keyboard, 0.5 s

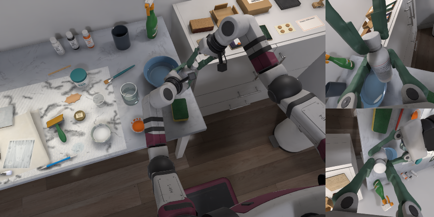R 117 672 485, -43 90 1, -90 -43 -6, 28. L 95 727 491, 49 41 77, 70 34 -63, 39. Camera 868, -1 91 41, 100 1 0

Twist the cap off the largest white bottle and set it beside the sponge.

R> d4 r8 i3 q5 x10 L> x7
